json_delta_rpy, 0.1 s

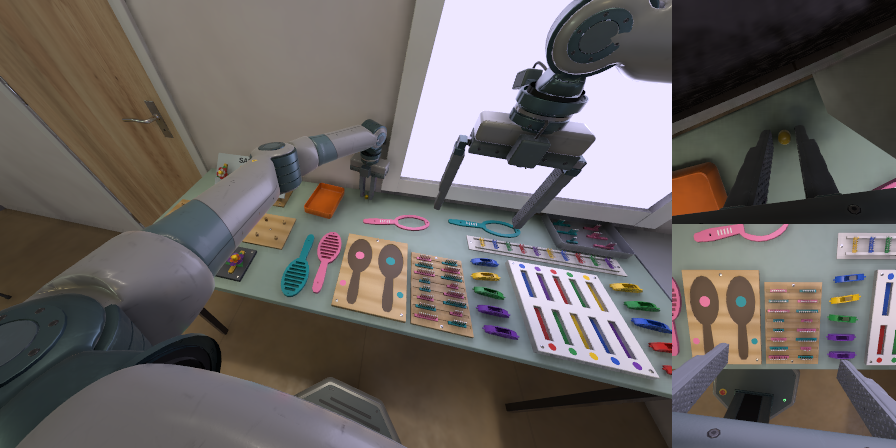R 511 -109 296, 0 0 -100, 0 -100 0, 128. L 816 166 11, 9 -1 -100, -12 -99 0, 27. Base. Camera 131 29 592, 63 25 -74, 36 -93 0

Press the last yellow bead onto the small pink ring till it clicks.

{}
